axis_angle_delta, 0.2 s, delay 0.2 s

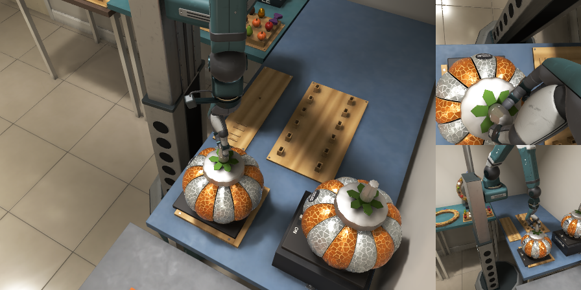R 221 -352 247, 35 -48 -80, -48 65 -59, 14, tips 15 26 124, 15 67 125, 7 44 63. Base. Camera 419 -863 978, -23 56 -79, 92 38 0

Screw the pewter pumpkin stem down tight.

position: 0.1 0.0 0.1; rotation: 0.71 0.29 -0.64 1.3; gripper: 1.9; thumb: 0.0 -0.4 0.0; index: 0.0 0.4 0.0; middle: 0.0 0.0 0.0
